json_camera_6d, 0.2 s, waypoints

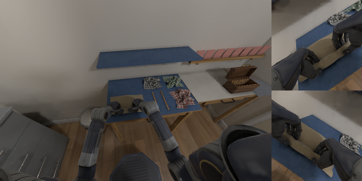R -11 142 702, -23 64 73, -27 -76 59, 17, tips 15 31 124, 21 62 125, 4 65 126, -12 63 122, -28 61 109. L -126 156 692, 22 59 78, 3 79 -61, 23, tips 16 -27 124, 21 -65 126, 4 -65 125, -13 -63 122, -28 -63 109. Base. Head -9 49. Camera 1442, 0 -66 -75
{"right": {"position": [-0.011, 0.142, 0.702], "rotation": [-0.936, 0.066, -0.346, -0.270, -0.765, 0.585], "gripper": 0.017, "thumb": [0.015, 0.031, 0.124], "index": [0.021, 0.062, 0.125], "middle": [0.004, 0.065, 0.126], "ring": [-0.012, 0.063, 0.122], "little": [-0.028, 0.061, 0.109]}, "left": {"position": [-0.126, 0.156, 0.692], "rotation": [0.975, -0.156, -0.157, 0.029, 0.792, -0.609], "gripper": 0.023, "thumb": [0.016, -0.027, 0.124], "index": [0.021, -0.065, 0.126], "middle": [0.004, -0.065, 0.125], "ring": [-0.013, -0.063, 0.122], "little": [-0.028, -0.063, 0.109]}, "base": [0.000, 0.000, 0.000], "head": [-0.149, 0.850]}

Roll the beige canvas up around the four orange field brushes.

{"right": {"position": [-0.012, 0.144, 0.702], "rotation": [-0.936, 0.064, -0.345, -0.269, -0.762, 0.590], "gripper": 0.000, "thumb": [0.015, 0.037, 0.123], "index": [0.021, 0.060, 0.125], "middle": [0.004, 0.061, 0.125], "ring": [-0.012, 0.062, 0.122], "little": [-0.028, 0.060, 0.109]}, "left": {"position": [-0.126, 0.157, 0.691], "rotation": [0.975, -0.156, -0.157, 0.029, 0.792, -0.610], "gripper": 0.005, "thumb": [0.015, -0.033, 0.123], "index": [0.021, -0.061, 0.125], "middle": [0.004, -0.065, 0.125], "ring": [-0.013, -0.061, 0.122], "little": [-0.028, -0.062, 0.109]}, "base": [0.000, 0.000, 0.000], "head": [-0.151, 0.850]}
